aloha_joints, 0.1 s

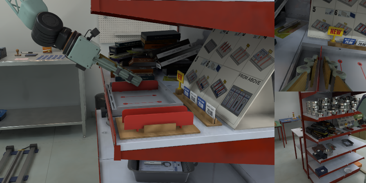R joints 38 31 105 103 31 53, 898 -451 377, 85 -1 -52, -1 -100 1, 16. Torso joints 21. Base. Camera 746 -1328 599, 18 94 -29, 98 -18 0
[0.655, 0.532, 1.828, 1.796, 0.547, 0.931, 0.09, 0.021, 0.000, 0.000, 0.000]

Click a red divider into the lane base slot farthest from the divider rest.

[0.655, 0.533, 1.827, 1.788, 0.546, 0.939, 0.09, 0.021, 0.000, 0.000, 0.000]
